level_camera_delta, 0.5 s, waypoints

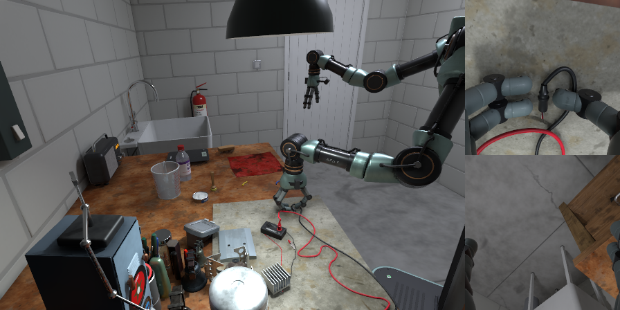R 415 317 1428, 0 100 0, -60 0 -80, 126, tips 0 -75 146, 12 74 147, -12 74 147. L 178 539 776, 0 100 1, 99 0 14, 17, tips 0 18 130, 12 -17 131, -12 -16 130. Camera 1410, -2 39 92, 100 6 0

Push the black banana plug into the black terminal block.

R500500500 L500503500499501500501t500501500i500499500m500499500
